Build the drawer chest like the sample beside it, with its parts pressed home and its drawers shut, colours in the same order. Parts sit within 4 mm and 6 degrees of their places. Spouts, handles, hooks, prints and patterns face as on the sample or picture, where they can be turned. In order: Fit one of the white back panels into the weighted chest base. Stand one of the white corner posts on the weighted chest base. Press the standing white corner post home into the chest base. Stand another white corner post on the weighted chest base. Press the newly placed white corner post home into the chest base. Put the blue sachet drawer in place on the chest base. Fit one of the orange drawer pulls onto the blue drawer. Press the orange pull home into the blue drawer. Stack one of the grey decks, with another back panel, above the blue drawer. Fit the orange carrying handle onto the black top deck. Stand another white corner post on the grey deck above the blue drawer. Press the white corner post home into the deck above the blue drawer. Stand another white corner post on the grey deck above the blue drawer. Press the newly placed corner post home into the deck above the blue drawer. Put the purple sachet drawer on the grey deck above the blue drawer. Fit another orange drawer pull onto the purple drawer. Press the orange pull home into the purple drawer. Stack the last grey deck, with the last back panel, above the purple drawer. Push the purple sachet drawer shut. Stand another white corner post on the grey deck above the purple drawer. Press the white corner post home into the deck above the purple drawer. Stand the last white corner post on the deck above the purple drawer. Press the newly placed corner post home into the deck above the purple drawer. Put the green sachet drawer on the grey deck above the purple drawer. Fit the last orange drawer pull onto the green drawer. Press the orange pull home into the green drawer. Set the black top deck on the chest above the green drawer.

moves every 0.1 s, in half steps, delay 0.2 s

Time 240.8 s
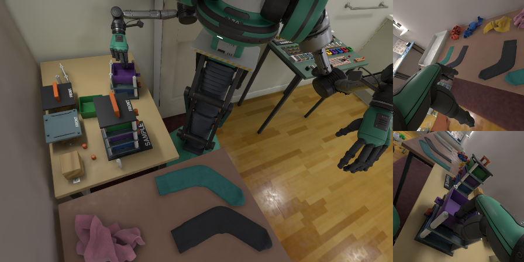C553 R443673465506597476519475405000t515540624i523553625m506553625r490543556l478542551e511619515 L626608326500600500533500594096t515512623i521394624m504394626r487393622l472396602e657613409

hold
hold
R500500500t502512496i499493497m500494497
R500502500t501504499i500498499m500498499
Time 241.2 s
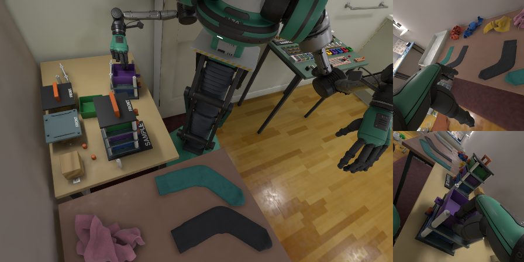C553 R443674465506597476519475405000t515540624i523553625m506553625r490543556l478542551e511619514 L626608326500600500533500594096t515512623i521394624m504394626r487393622l472396602e657613409

Rt500499500i500501500m500501500
Rt500499500i499501500
Rt500498500i499501500m500502500
Rt500498500i500502500m500502500
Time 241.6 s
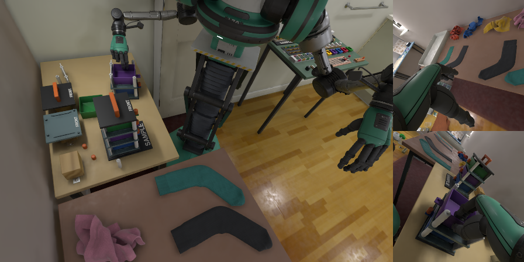C553 R443674465506597476519475405001t515538624i524554626m506554625r490543556l478542551e511619514 L626608326500600500533500594096t515512623i521394624m504394626r487393622l472396602e657613409

R500498500t500494500i500507500m500506500r500499501l500499501
R500494500t500493500i500508500m500507500r500500503
R500478500t500495500i500506500m500506500r500499504l500499504
R500458500i501503500r500497505l501499504
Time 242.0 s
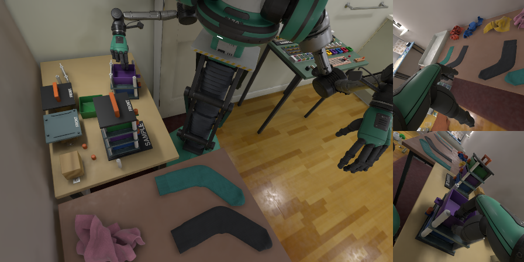C553 R443674465506597476519475405009t515534624i523559626m506559625r490542557l478541551e511619514 L626608326500600500533500594096t515512623i521394624m504394626r487393622l472396602e657613409

R499436499r500498506l501499506
R494418494
R484410479500498500500r500501503l500499504
R473410465500494500500r500500502l500500502
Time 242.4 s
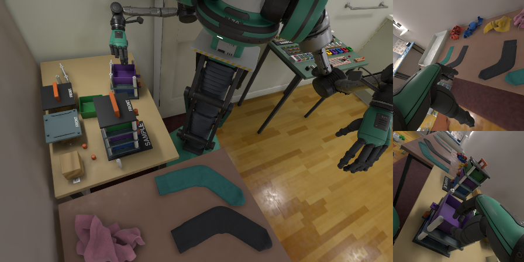C553 R443663465506597476518475405017t515531624i524563626m506563625r490540563l479539557e511616517 L626608326500600500533500594096t515512623i521394624m504394626r487393622l472396602e657613409

R463418449501492501500
R455428438501490501500
R450438428501486501500
R449446424503484503500
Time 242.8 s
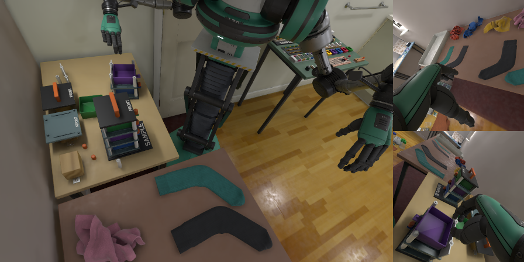C553 R437645457506597477523477406017t515531624i524563626m506563625r490540566l479539559e497615518 L626608326500600500533500594096t515512623i521394624m504394626r487393622l472396602e657613409

R449452421503482503500
R448456419503480503500e384474466
R446460415504478504500
R448466414503478506500
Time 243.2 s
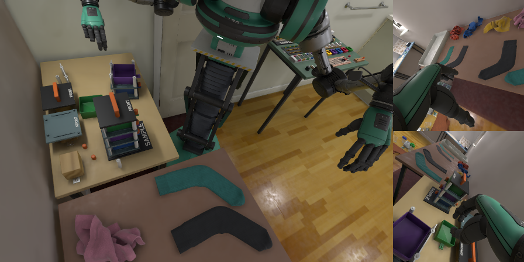C553 R425634440508598480535479409017t515531624i524563626m506563625r490540566l479539560e473612513 L626608326500600500533500594096t515512623i521394624m504394626r487393622l472396602e657613409

R448476411503476506500
R453492408503474506500
R465522411501474507500
R479550422501474507500
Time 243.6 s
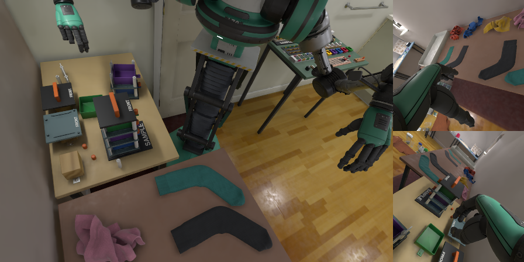C553 R414628422508599485552483416017t515531624i524563626m506563625r490540566l479539560e450603500 L626608326500600500533500594096t515512623i521394624m504394626r487393622l472396602e657613409

R494578443500480506500
R507596465500486506500
R513606479499490504500
R510606487499494501500
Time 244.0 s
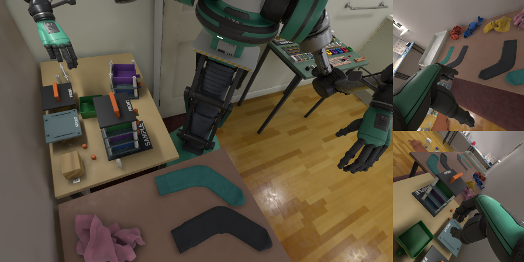C553 R410640407507599488566487426017t515531624i524563626m506563625r490540566l479539560e443600489 L626608326500600500533500594096t515512623i521394624m504394626r487393622l472396602e657613409

R507606493e513528479
R504604496499498501500
R501594499
R501580499
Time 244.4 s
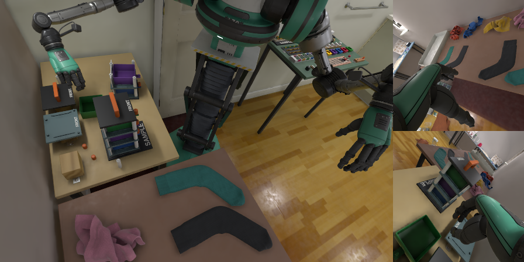C553 R412663404506599488569487429017t515531624i524563626m506563625r490540566l479539560e445606484 L626608326500600500533500594096t515512623i521394624m504394626r487393622l472396602e657613409

R501564499
R501548499
R500526500
hold
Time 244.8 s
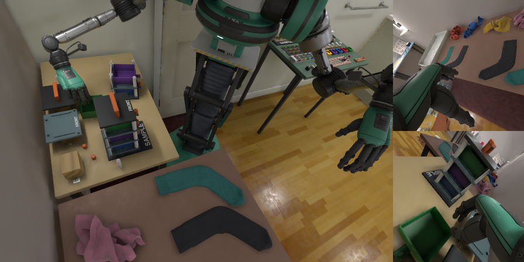C553 R413679404506599488570487429017t515531624i524563626m506563625r490540566l479539560e447611478 L626608326500600500533500594096t515512623i521394624m504394626r487393622l472396602e657613409

hold
hold
L500500500
Re497502506 L500504500e500506500
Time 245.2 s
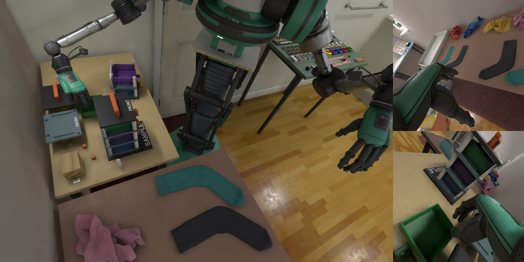C553 R413681404506599488570487429017t515531624i524563626m506563625r490540566l479539560e448611478 L626608326500600500533500594096t515512623i521394624m504394626r487393622l472396602e657613409

R500498500e497508508 L500512500e500514500
Re496514510 L500518500e500520500
Re496516513 L500522500e501524499
Re494520514 L500526500e501530499
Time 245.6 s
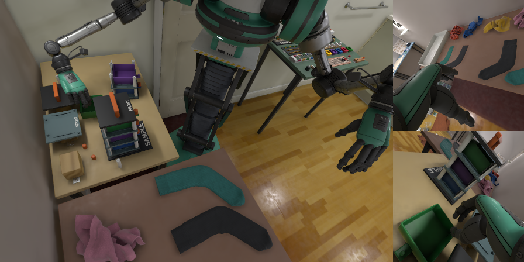C553 R413681404506599488570487429017t515531624i524563626m506563625r490540566l479539560e447613479 L626610326500600500533500594096t515512623i521394624m504394626r487393622l472396602e657616410

R501498499e493524516 L500532500e500534497
R501496499e493524516 L500534500e500538497
Re493526516 L501536499e500540497
Re494528514 L500540500e500542497
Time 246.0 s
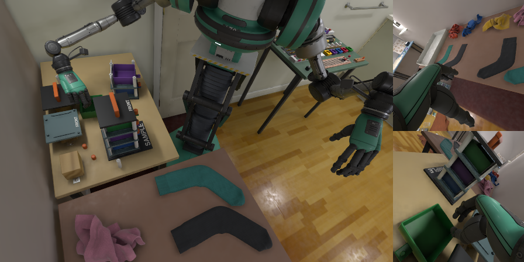C553 R413681404506599488569487429017t515531624i524563626m506563625r490540566l479539560e446617482 L626617326500600500533500594096t515512623i521394624m504394626r487393622l472396602e657623409

R501498499e493528513 L500542500e500544497
Re493528513 L500542500e500544497
Re494530511 L500540500e500544497
R500498500e493530510 L500540500e499544496
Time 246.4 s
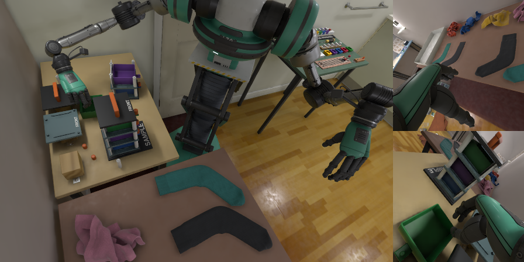C553 R413681404506599488569487429017t515531624i524563626m506563625r490540566l479539560e444623485 L626626326500600500533500594096t515512623i521394624m504394626r487393622l472396602e657632409

Re494528508 L500538500e499542496
R503500500e494526506 L500534500e499538496
Re496522504 L500530500e500532497
Re496520501 L500526500e499528499
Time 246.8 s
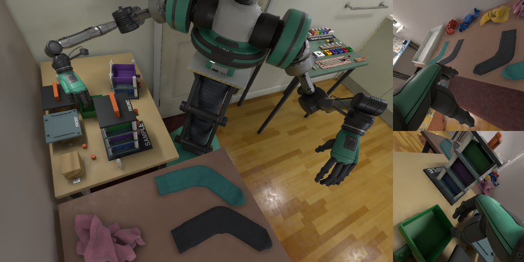C553 R413681404506599488569487429017t515531624i524563626m506563625r490540566l479539560e443630487 L626635326500600500533500594096t515512623i521394624m504394626r487393622l472396602e657641408

Re497516500 L500520500e499524499
R500502500e497512500 L500516500e499518499
Re497508500 L501510501e500512500
hold
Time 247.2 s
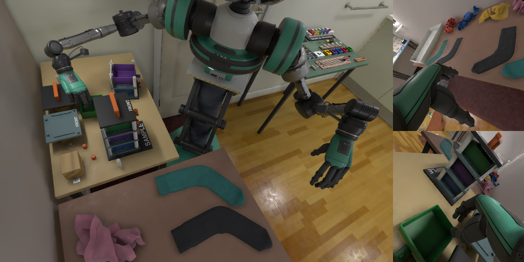C553 R413681404506599488569487429017t515531624i524563626m506563625r490540566l479539560e443633488 L626640326500600500533500594096t515512623i521394624m504394626r487393622l472396602e657647408

hold
hold
hold
R504490487501498501500t500498500i500502500m500502500
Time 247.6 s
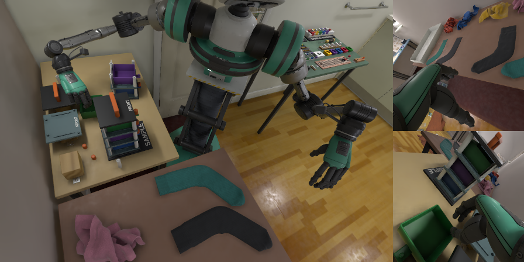C553 R413681404506599488569487429017t515531624i524563626m506563625r490540566l479539560e443634488 L626640326500600500533500594096t515512623i521394624m504394626r487393622l472396602e657647408

R508476472501496501500t500493500i500507500m500507500
R513464456501496504500t500493500
R518458442500494506500
R521456428501492507500
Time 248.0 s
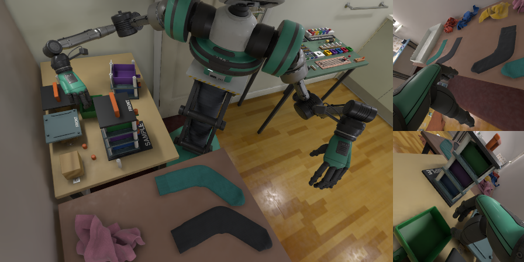C553 R414678400505599489571488430026t515527624i524567626m507567625r490540566l479539560e440632485 L626640326500600500533500594096t515512623i521394624m504394626r487393622l472396602e657647408

R525458418503492506500
R527468411501492504500
R528482407499492504500
R530496405499490504500
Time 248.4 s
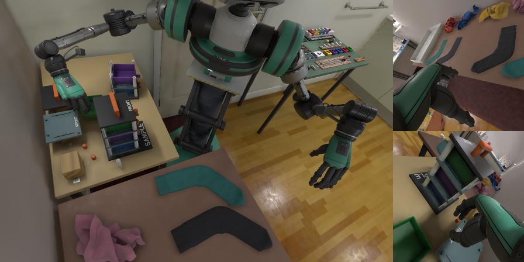C553 R419669384501600491575493434031t515524624i524570626m507570625r490540566l479539560e435627473 L626641326500600500533500594096t515512623i521394624m504394626r487393622l472396602e657647408

R532504405501488504500
R538514405501486504500
R542524412501484504500
R540540432501482504500
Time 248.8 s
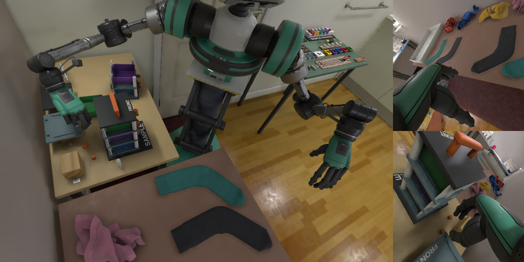C553 R425668363499600492581496441032t515524624i524570626m507570625r490540566l479539560e437631452 L626641326500600500533500594096t515512623i521394624m504394626r487393622l472396602e657647408

R532556450501482504500
R518566473500488503500 L499500501
R507568490
R500558500
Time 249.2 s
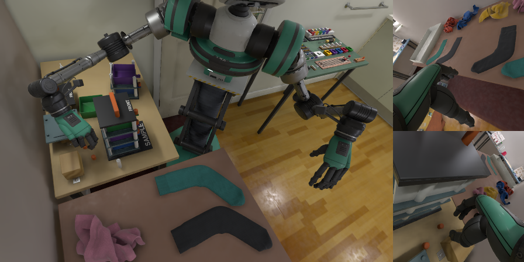C553 R433677350497600493588499452032t515524624i524570626m507570625r490540566l479539560e442634438 L627641326500600500533500594096t515512623i521394624m504394626r487393622l472396602e657647408

R501544501
R501524501
hold
R500500500
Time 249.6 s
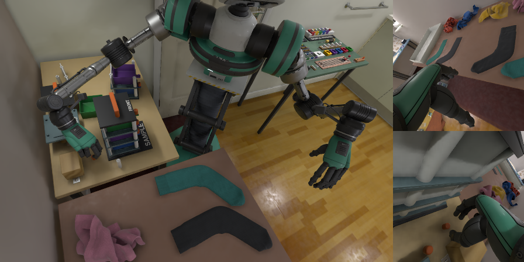C553 R434689349497600493588499453032t515524624i524570626m507570625r490540566l479539560e444637437 L626641326500600500533500594096t515512623i521394624m504394626r487393622l472396602e657647408

hold
hold
R499508501
R496518501
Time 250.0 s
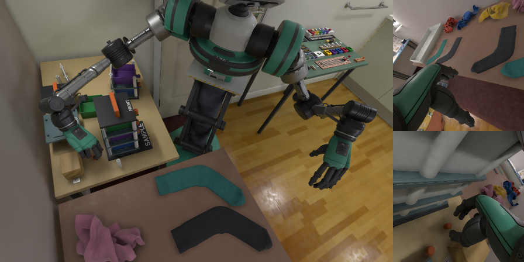C553 R434689349497600493588499453032t515524624i524570626m507570625r490540566l479539560e444637437 L626641326500600500533500594096t515512623i521394624m504394626r487393622l472396602e657647408

R497528500500498500500
R500530500
R500526500
R500520500
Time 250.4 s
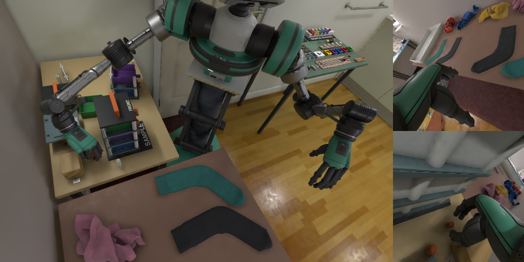C553 R433693349497600493588499453032t515524624i524570626m507570625r490540566l479539560e445638436 L626641326500600500533500594096t515512623i521394624m504394626r487393622l472396602e657647408

R500512500
R501506501
hold
R500500500
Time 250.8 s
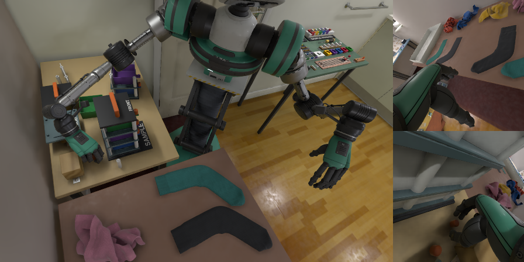C553 R433697349497600493589499454032t515524624i524570626m507570625r490540566l479539560e446639436 L626641326500600500533500594096t515512623i521394624m504394626r487393622l472396602e657647408

hold
R500500500
Rt500503500i500497500m500497500
Rt500505500i500494500m500495500
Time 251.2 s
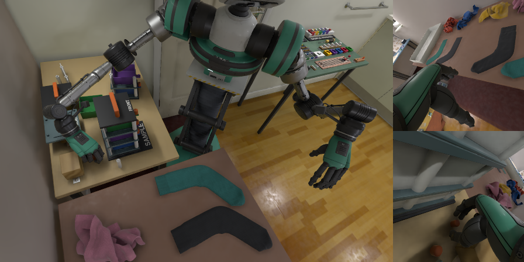C553 R433697349497600493589499453032t515524624i524570626m507570625r490540566l479539560e446639436 L626641326500600500533500594096t515512623i521394624m504394626r487393622l472396602e657647408

Rm500495500
Rt500504500i500494500m500495500
Rt500504500i500494500m500495500
Rt500504500i500494500m500495500
